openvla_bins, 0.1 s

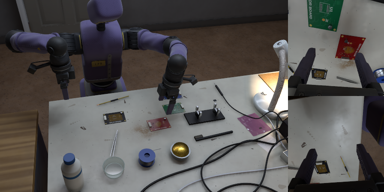R -285 -23 965, -4 76 65, -25 -64 73, 68. L 79 31 985, -17 77 61, 31 63 -71, 68. Camera 723, 4 -76 -65

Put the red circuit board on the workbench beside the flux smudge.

128 128 128 128 128 128 255 117 134 119 125 118 132 255
